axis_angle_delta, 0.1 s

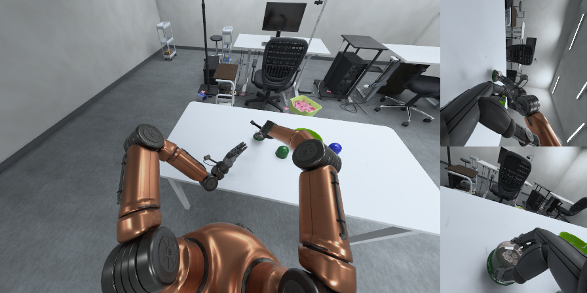R 737 -85 56, 22 35 -91, 84 -54 0, 54, tips 13 7 104, 17 76 108, 3 72 106, -11 72 102. L 493 11 191, 38 -66 65, -84 5 54, 81, tips 13 11 103, 17 -88 105, 3 -90 105, -11 -90 102. Camera 55 17 707, 62 14 -77, 22 -98 0

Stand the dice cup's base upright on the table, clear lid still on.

right position: 0.1 0.0 -1.9; rotation: -0.11 0.06 -0.99 0.4; gripper: 3.9; thumb: 0.0 1.2 -0.1; index: 0.0 0.1 -0.1; middle: 0.0 -0.9 -0.1; ring: 0.0 0.0 0.0
left position: 0.0 0.0 0.0; thumb: 0.0 0.1 0.0; index: 0.0 -0.1 -0.1; middle: 0.0 -0.1 0.0; ring: 0.0 -0.1 -0.1
